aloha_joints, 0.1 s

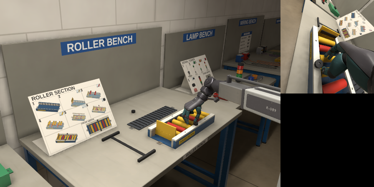R joints 23 84 147 37 -81 -88, 669 -141 72, 1 0 -100, 51 86 0, 34, tips 13 24 121, 24 73 123, 6 74 123, -9 31 78, -18 32 70. Torso joints 694. Base. Camera -13 941 704, 66 -66 -35, -70 -71 1
[0.401, 1.473, 0.147, 0.649, -1.410, -1.530, 0.37, 0.013, 0.024, 0.121, 0.024, 0.073, 0.123, 0.006, 0.074, 0.123, -0.009, 0.031, 0.078, -0.018, 0.032, 0.070, 0.694, 0.000, 0.000, 0.000]

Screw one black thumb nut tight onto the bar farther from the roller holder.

[0.420, 1.471, 0.135, 0.650, -1.443, -1.578, 0.40, 0.014, 0.021, 0.122, 0.024, 0.073, 0.123, 0.006, 0.073, 0.123, -0.009, 0.031, 0.077, -0.018, 0.032, 0.071, 0.694, 0.000, 0.000, 0.000]
